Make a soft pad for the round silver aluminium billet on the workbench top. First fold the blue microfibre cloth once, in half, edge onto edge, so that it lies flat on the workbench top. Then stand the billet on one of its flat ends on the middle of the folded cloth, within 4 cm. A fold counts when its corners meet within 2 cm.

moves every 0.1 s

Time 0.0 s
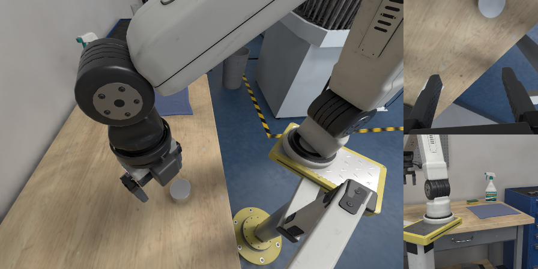C551 R480575278500600500566500575068

hold
R499503508500501500500
R497508521500503500500
R495512534500504500500
R494515542500505500500
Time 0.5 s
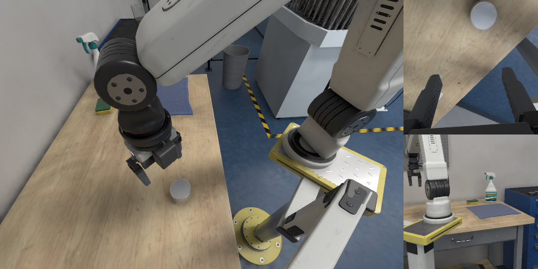C551 R478579288500600500569500572068

R493517546500506500500
R493518547500506500500
R493518548500506500500
R493518548501506500500
R493518548501506500500
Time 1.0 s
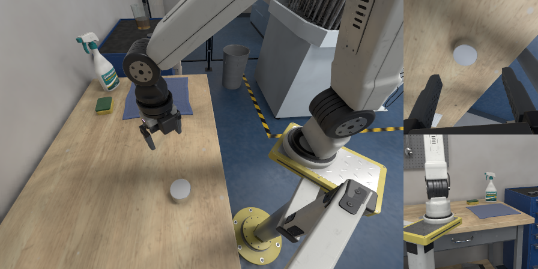C551 R475588314500600500577500564068

R492518548500506500500
R492517548500506500500
R493517548500506500500
R493518548501506500500
R492518547501507501500
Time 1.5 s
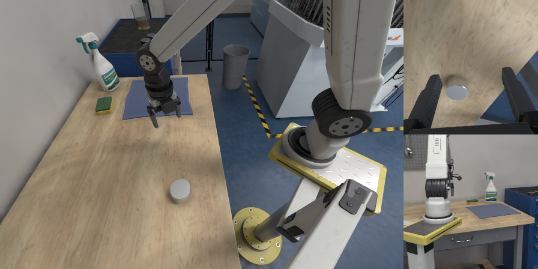C551 R471598340500600500584500555068

R492519547500508500500
R492520547500509500500
R492522546501508500500
R491524544501506500500
R491526541500504500500
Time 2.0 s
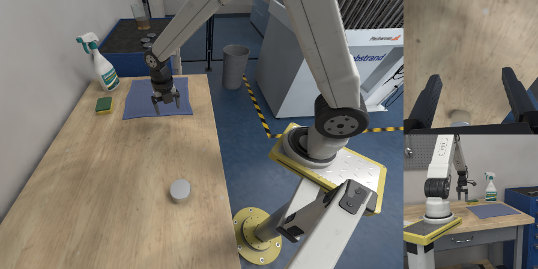C551 R467608362500600500590500544068

R490528538500504500500
R491527532500504501500
R492525525500503501500
R494517516501502500500
R497508506
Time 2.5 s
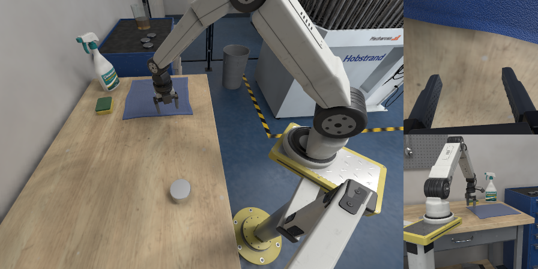C551 R463622378500600500592500538068

hold
R500500500
hold
R497502507
R491506518
R487511527
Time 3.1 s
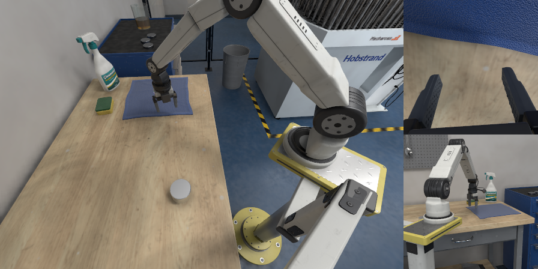C551 R460624383500600500592500538068

R484514532
R485519529
R489524522
R494524513
R497521506
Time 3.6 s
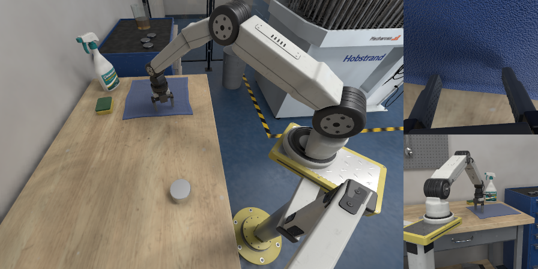C551 R455634395500600500592500538068

R499514502
R500506500
hold
hold
R504502491
R508502481
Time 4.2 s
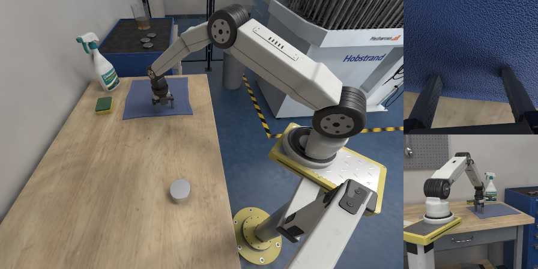C551 R455637394500600501592500538068

R512502471
R514502467
R515502465
R515502466
R513502470
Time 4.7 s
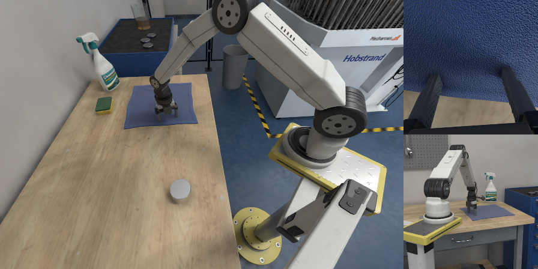C551 R461637378500600501592500538068

R511502476
R507502485
hold
hold
hold
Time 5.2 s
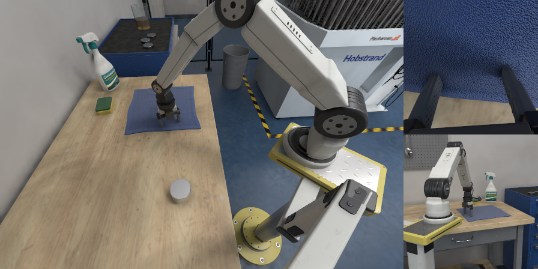C551 R464637372500600501592500538068

R502489499499495500490
R502476501499489500490
R504467510500485500475
R508467518500483500500
R511477523500482500500
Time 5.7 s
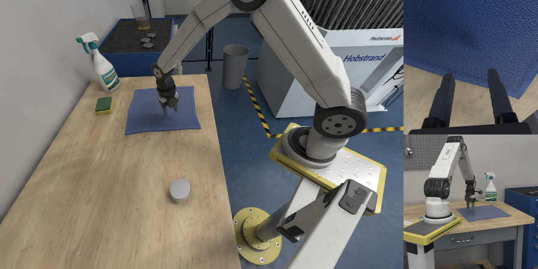C551 R466625376499600500583500556037

R511489525500482499500
R514497532500481499500
R517500540500481500500
R519500543500481500500
R519500544500481500500
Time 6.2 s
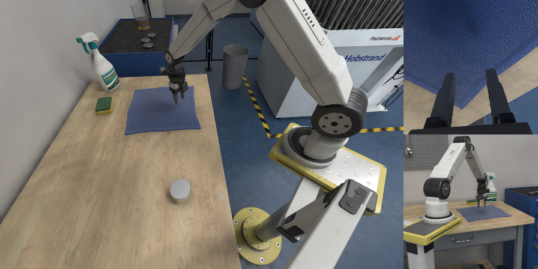C551 R475622396500600500556500583033

R519500544500481500500
R519500544500481500500
R519500543500481500500
R519501543501481500500
R518500543501481500500
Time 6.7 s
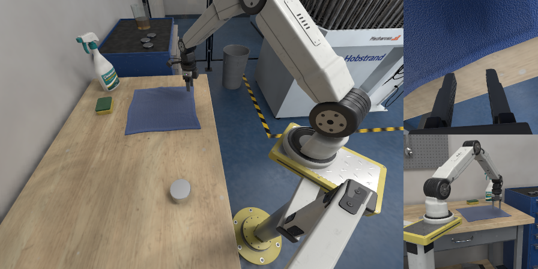C551 R486622420500600500524500597033

R518500544500481500500
R518500542500481500500
R518500540500482500500
R515500535500485500500
R512500528500488500500
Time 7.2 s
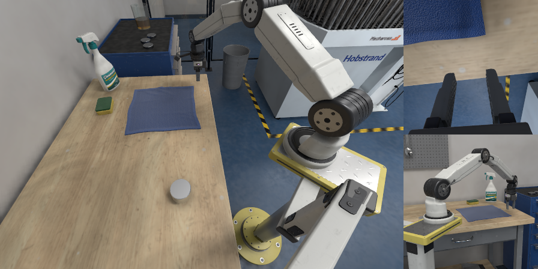C551 R494622439500600499495501600033

R507500516501493500500
hold
hold
hold
R489504499
R479510498
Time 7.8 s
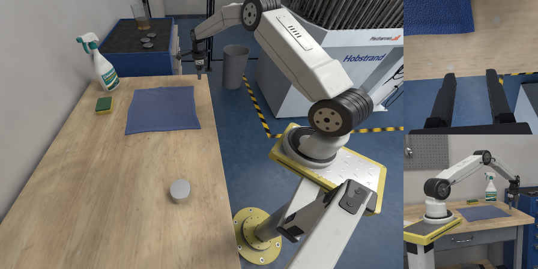C551 R496622443500600500489500599033

R472516497
R472519497
R478523498
R486525499
R493522499
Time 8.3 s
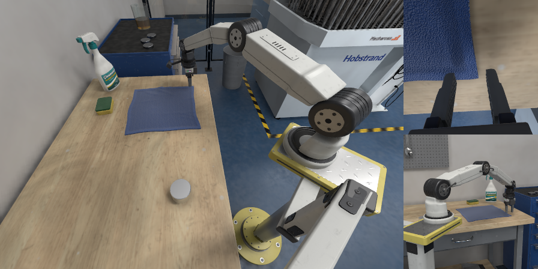C551 R482633442500600500489500599033

R497516499
R499508500
hold
R500503500
hold
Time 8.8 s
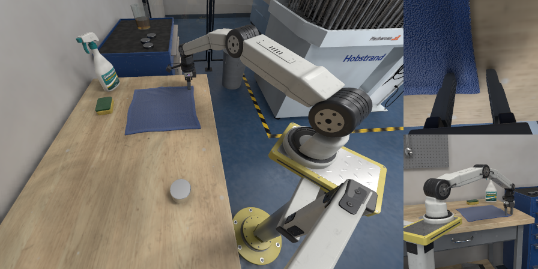C551 R481637442500600500489500599034

hold
R501503500500500500495
hold
R501503500500500500495
hold
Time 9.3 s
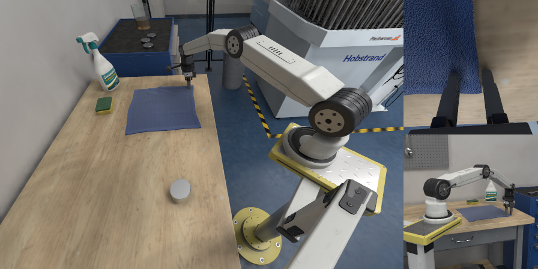C551 R481637442500600500489500599024

R501503500500500500495
hold
R501503500500500500495
hold
R501503500500500500495
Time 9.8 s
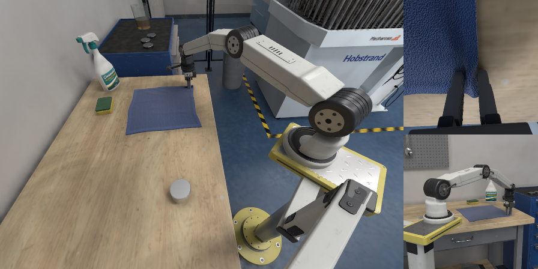C551 R481637442500600499489500599015

hold
R501503500501500499497
hold
R501503500500500500497
hold
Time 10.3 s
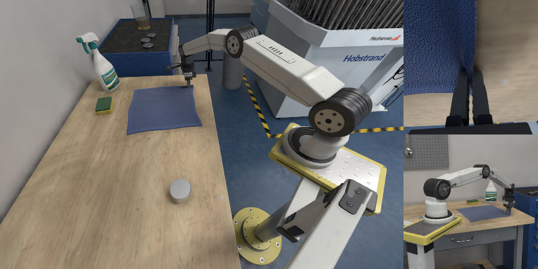C551 R481637442500600500489500599004

R501503500
hold
hold
R500493495500501500505
R498481489500502500500
R496469483500503500500
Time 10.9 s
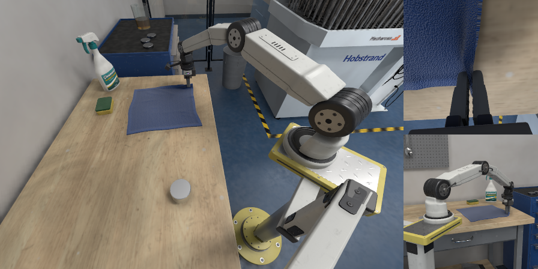C551 R481632439500600500491500600004

R495461478500504500500
R494458472500505500500
R493459466500506500500
R494462462500506499500
R495467458500506499500
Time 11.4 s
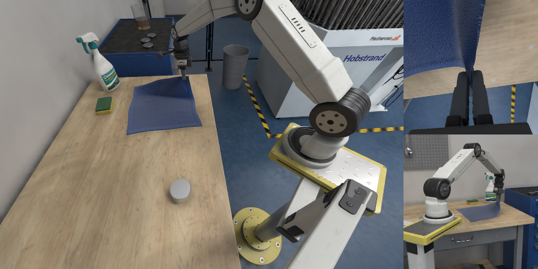C551 R478612424500600500499500600004

R500475453499506500500
R507484450499505500500
R514496450500505500500
R518507451500505500500
R521518454500506500500
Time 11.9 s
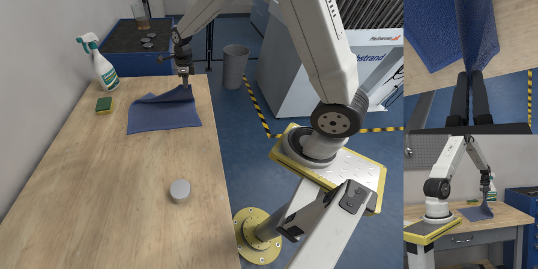C551 R483607395500600500510500599004

R522525458500506500500
R519530463499505500500
R516531468499505500500
R513529475500504500500
R510524483500503500500
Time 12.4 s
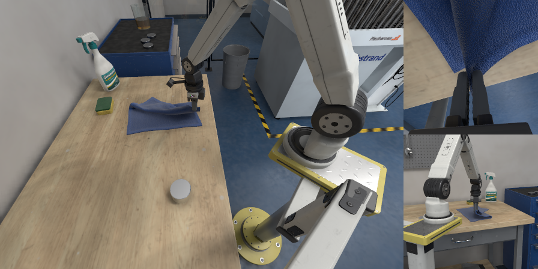C551 R492623378500600500519500598004

R506514491
hold
hold
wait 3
R501509498
R502518497
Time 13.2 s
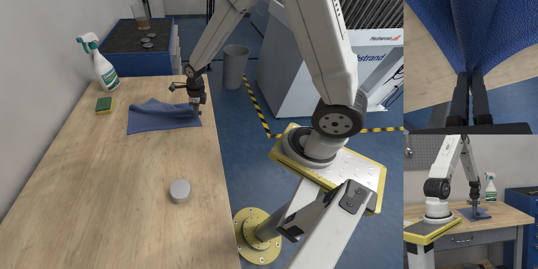C551 R493626377499600500520500598004

R503521496
R503517497
R502510498
hold
hold
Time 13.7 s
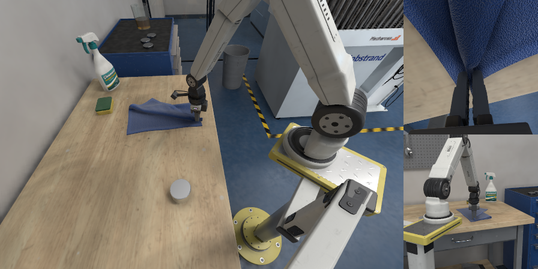C551 R494633375500600500520500598004

R500500500
R500500500500500500530
hold
R500497500
R499487501500502500500
R497477502500504500500
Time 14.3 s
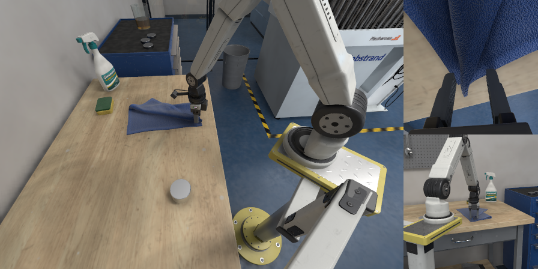C551 R493631375500600500521500598034

R490471507501506501500
R480472513501507501500
R469482520500508501500
R462493524500508501500
R459500526501508501500
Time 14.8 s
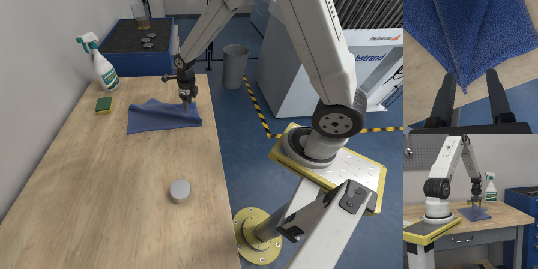C551 R481620383498600501533500594034

R459502527501508502500
R459503527500507502500
R459503527500507501500
R460502526501507501500
R460502526501507502500
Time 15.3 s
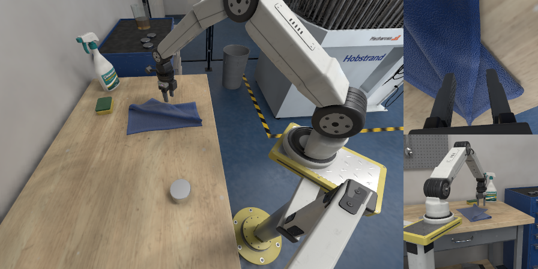C551 R460621398496600502546500589034

R463502524501506502500
R468502521501505501500
R472501518501505501500
R476501516501504501500
R481500513500503501500
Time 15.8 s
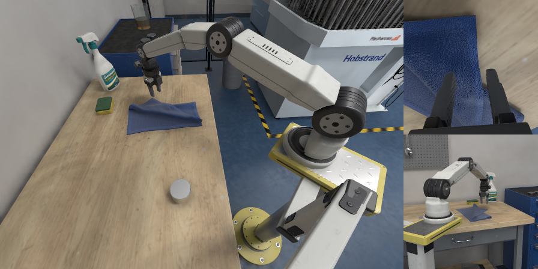C551 R443622409495600504555500584034

R489500507500502501500
hold
hold
hold
R497510503502501503500
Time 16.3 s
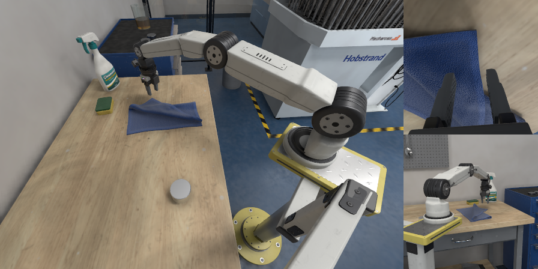C551 R441622411494600504556500583034

R494521506504503505500
R495528505503503504500
R497527504
R498523502501500501500
R499517501
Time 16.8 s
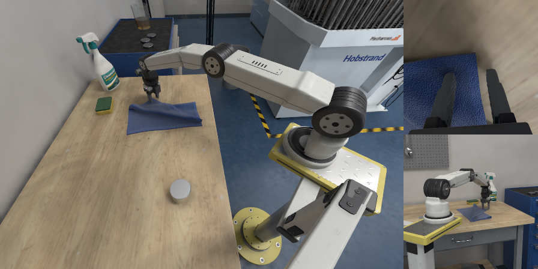C551 R439636413489599508559500581034

R499509500
hold
hold
hold
R501503500500500500495
hold
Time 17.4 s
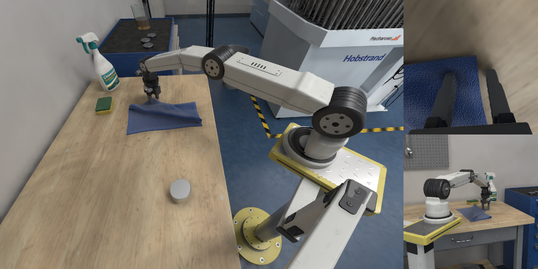C551 R438637413488599508558500581029

R501503500500500500495
hold
R501503500500501499495
hold
R501503500500500500495
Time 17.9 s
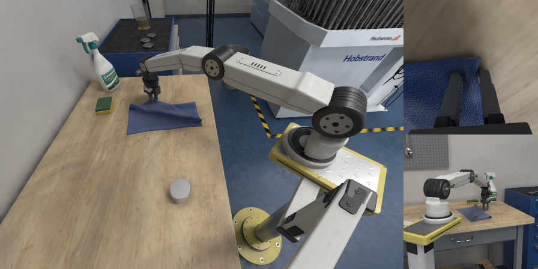C551 R438637413489599508559500581019

hold
R501503500500500499495
hold
R501503500500500499497
hold
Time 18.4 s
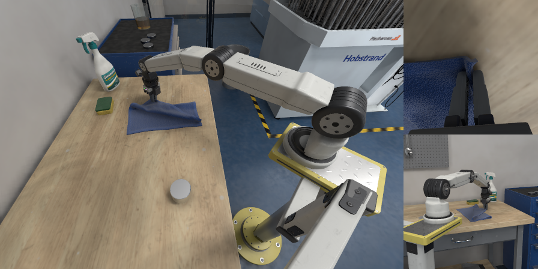C551 R438637413489599508559500581005

R502503500500500500497
hold
hold
R501503500
hold
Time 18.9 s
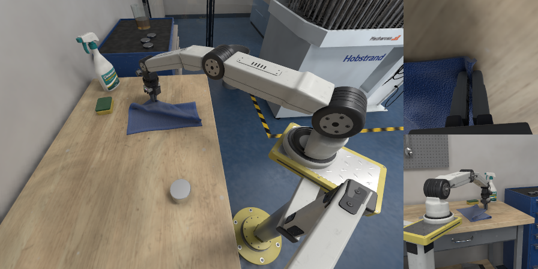C551 R438637413488599508559501581004

R501503500500500499505
hold
hold
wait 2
R502493497500496499500
R502481494500493499500
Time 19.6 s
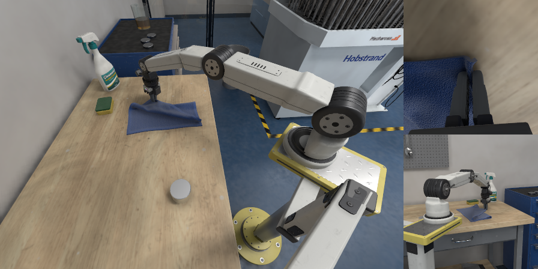C551 R438636413489599508559500581004

R500469489500490498500
R499463484500487497500
R497462477499485497500
R495465470499485497500
R493472463499485497500
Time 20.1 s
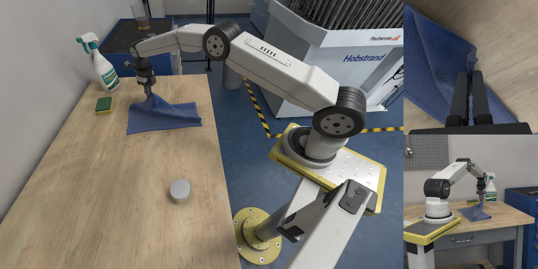C551 R437618402492600505537499593004

R491479459499484497500
R489488457499484497500
R488496456499485497500
R487506456499485498500
R486514458499485498500
